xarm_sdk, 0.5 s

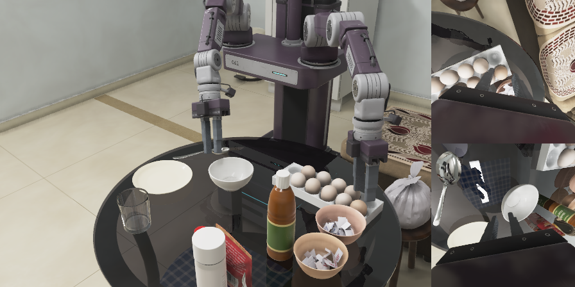R 567 147 611, 36 35 -86, -12 94 33, 28. L 474 575 605, 11 13 -99, 61 77 17, 48. Camera 1323 901 1239, -62 -61 -49, -68 73 -5
right.set_servo_cartesian([567.3, 146.6, 611.4, 159.0, 22.5, 179.2])
right.set_gripper_position(217)
left.set_servo_cartesian([474.2, 574.8, 604.8, 170.3, 0.1, 141.6])
left.set_gripper_position(374)

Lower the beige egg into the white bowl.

right.set_servo_cartesian([566.8, 146.6, 612.3, 159.0, 22.5, 179.2])
left.set_servo_cartesian([474.1, 575.9, 592.5, 170.3, 0.1, 141.6])
